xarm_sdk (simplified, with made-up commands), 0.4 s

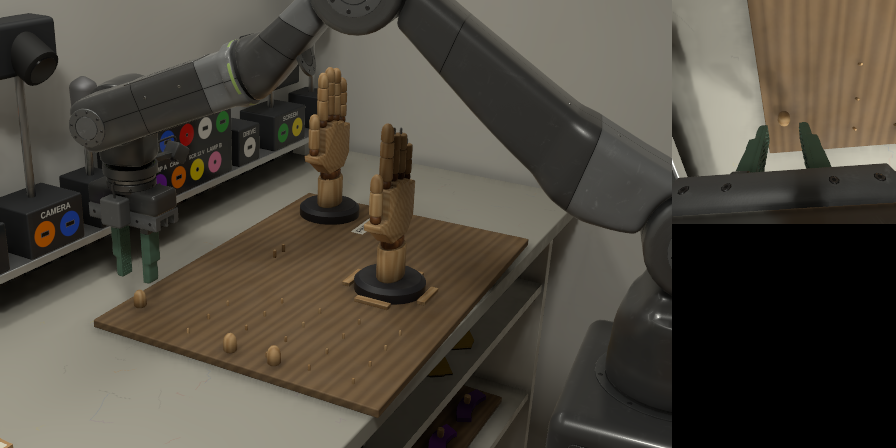R 744 48 68, 0 0 -100, -100 6 0, 34. Base. Camera 55 940 585, 38 -85 -38, -91 -42 3
arm.set_servo_cartesian([744.4, 48.5, 67.9, 179.8, -0.3, -93.4])
arm.set_gripper_position(262)
base.move(0.0, 0.0, 0.0)

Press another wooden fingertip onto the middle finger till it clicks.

arm.set_servo_cartesian([744.5, 48.2, 62.2, 180.1, -0.1, -93.4])
base.move(-0.2, 0.0, 0.0)
